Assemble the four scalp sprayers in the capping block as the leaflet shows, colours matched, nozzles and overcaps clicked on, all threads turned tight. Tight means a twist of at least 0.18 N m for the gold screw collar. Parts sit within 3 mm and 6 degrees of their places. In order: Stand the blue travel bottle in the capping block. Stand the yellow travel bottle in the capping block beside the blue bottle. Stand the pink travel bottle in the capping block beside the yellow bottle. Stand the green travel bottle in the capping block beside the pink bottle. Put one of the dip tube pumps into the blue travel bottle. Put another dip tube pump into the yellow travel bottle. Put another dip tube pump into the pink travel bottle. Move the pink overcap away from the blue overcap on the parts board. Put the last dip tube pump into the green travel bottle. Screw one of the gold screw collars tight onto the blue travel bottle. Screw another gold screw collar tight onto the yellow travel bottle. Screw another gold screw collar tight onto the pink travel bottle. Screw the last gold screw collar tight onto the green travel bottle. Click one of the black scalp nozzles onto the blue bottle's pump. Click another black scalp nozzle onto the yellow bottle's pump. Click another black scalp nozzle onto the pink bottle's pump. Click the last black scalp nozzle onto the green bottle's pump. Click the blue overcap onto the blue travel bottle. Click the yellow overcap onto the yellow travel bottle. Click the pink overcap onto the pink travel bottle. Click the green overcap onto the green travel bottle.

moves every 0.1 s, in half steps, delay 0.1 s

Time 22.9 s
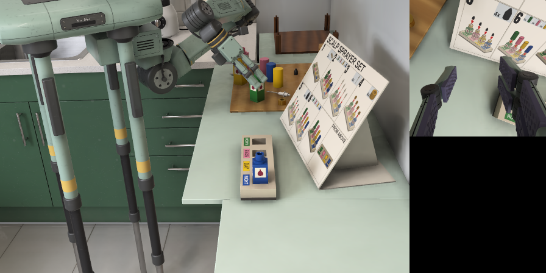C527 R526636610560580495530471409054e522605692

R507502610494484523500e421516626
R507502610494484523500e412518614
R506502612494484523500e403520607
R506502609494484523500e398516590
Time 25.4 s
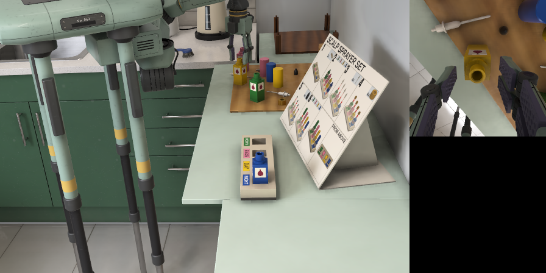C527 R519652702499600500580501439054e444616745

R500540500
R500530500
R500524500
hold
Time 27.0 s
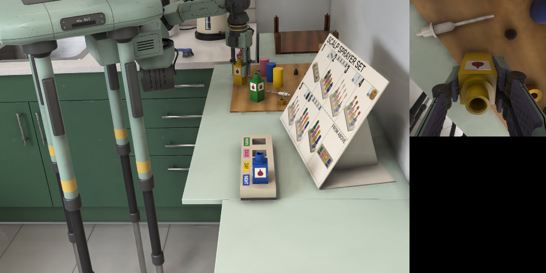C527 R519661702500600500580500439036e443620746

hold
hold
R500472500e499482494
R500444500e500468490
R500422497e506460487
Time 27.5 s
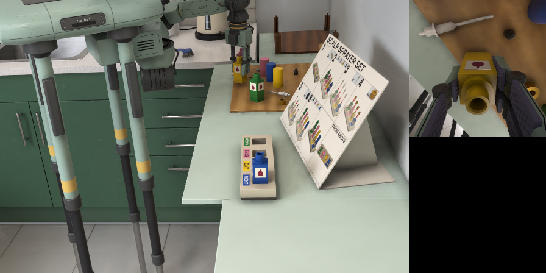C527 R519656702500600500580500439035e443617745

R499414494e510456485
R504412482500498500500e518452481
R508416468e526446477
R512430446499494502500e535442472
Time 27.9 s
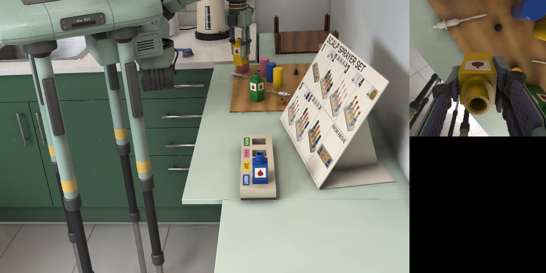C527 R520638698501600500580500440035e446607741

R517446424499492502500e543438468
R518472407500490500500e561460474
R520490398500490500500e579480481
R520502394500490500500e596502485
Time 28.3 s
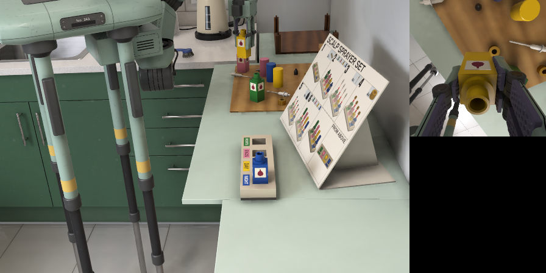C527 R523630683500600501583500445035e454599736

R519506392498490499500e607510480
R514508392498490499500e608512473
R510508393497488500500e598502463
R505508394499488502500e594500455
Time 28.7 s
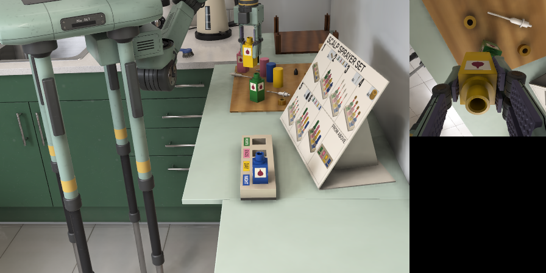C527 R527632661500600501587500451035e476599732

R503506390498490499500e599504446
R500506390498490499500e594504439
R497508391498488499500e590506431
R495508394498488499500e585508425
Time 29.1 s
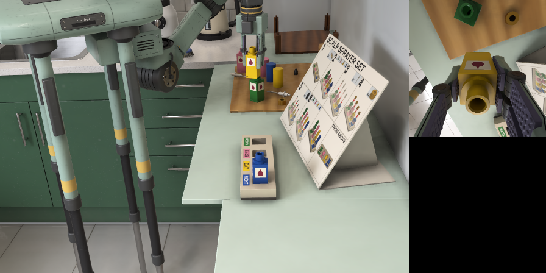C527 R527633635500600501591500460035e500599717

R494508391498490499500e583508418
R496508392499490502500e579512410
R496508392499490502500e566506407
R496508392498490499500e560512402
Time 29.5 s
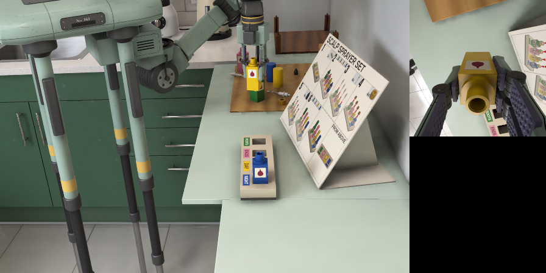C527 R526635612499600501594501467035e516601698

R494506391498488499500e545502401
R496506392498488499500e540506399
R496506392498490499500e536510396
R496508392498490499500
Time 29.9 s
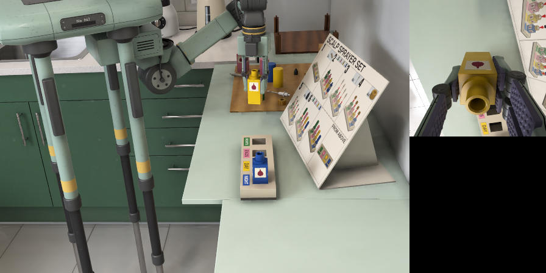C527 R525636592500600501596501474035e524601681

R496508392498490499500
R496506392498488499500
R496506395498490499500e505516397
R498508393498490499500e500522393
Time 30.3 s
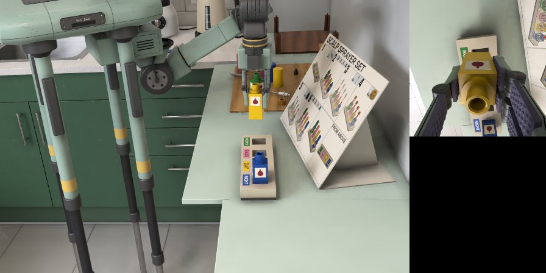C527 R524638570500600501598501481035e527602659

R497510391498490499500e491516396
R498508393497488498500e480506400
R498514399497490498500e475508406
R500534413498492499500e480518423
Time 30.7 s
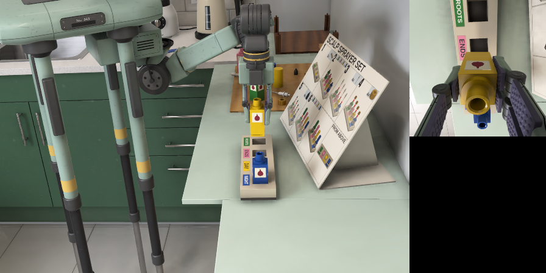C527 R522640544500600501599500490035e524605630

R500554436498494499500e491526450
R502560466e503528480
R503552490e511524499
R504530501e511514509
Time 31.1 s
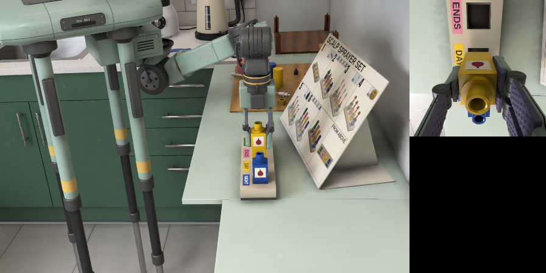C527 R522650535500600501600500492035e522610623

Re505504507
hold
hold
R500512500
R498526499
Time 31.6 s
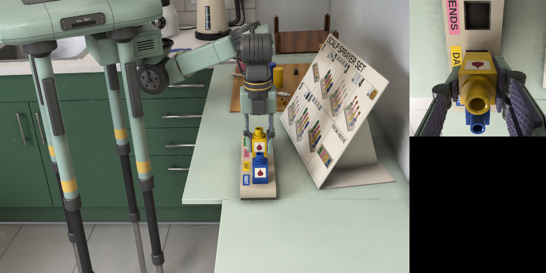C527 R522653536500600500600500492035e524612624

R500534500
R500530500
R500524500
R500518500
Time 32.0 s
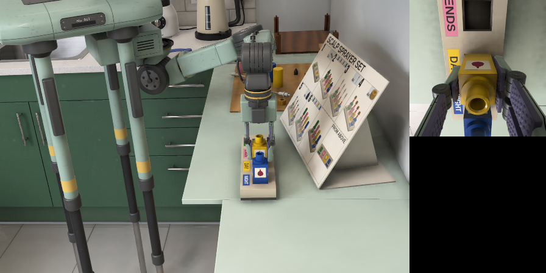C527 R522659536500600500600500492035e525615624

hold
hold
hold
R500502500500500500518
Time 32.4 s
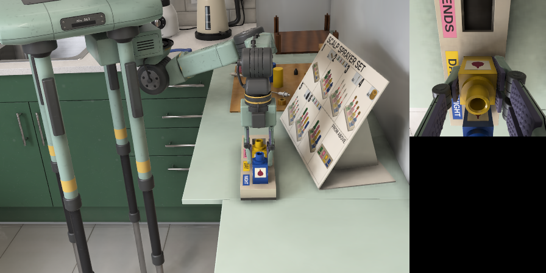C527 R522661536500600500600500492035e526616624

hold
hold
hold
hold
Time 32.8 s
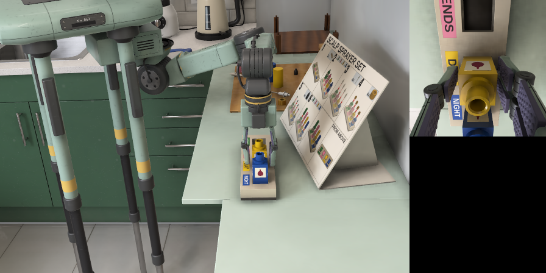C527 R522661536500600500600500492054e526616624

hold
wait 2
R500472500e491482498
R500444503e486468499
R499424517500502500500e488462508
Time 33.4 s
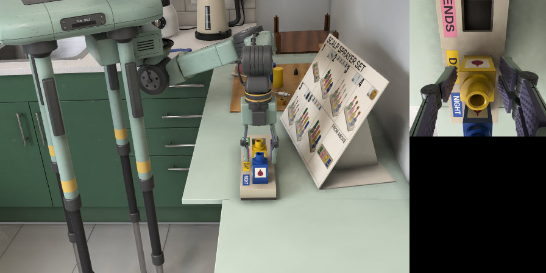C527 R522656536500600500600500493054e524612624

R499424537500504500500e496464525
R502436565500504500500e507468556
R503458589502506501500e517478582
R504478605502506501500e523488600
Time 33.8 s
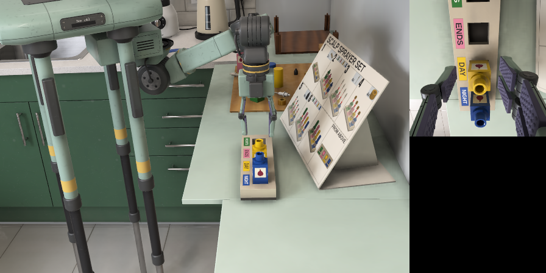C527 R522643548500600500599500489054e525606635

R503492609502506501500e521496606
R501498608502506501500e516502605
R500498612502508501500e511506608
R500498612502508501500e506508605
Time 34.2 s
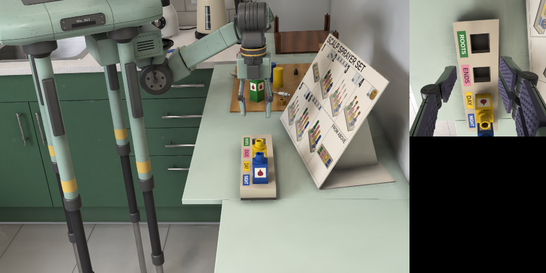C527 R523641571501600499599499484054e529606657

R502498614502506501500e501512605
R501498611502506501500e495516603
R503500609502508501500e490522599
R501498611502508501500e484524597
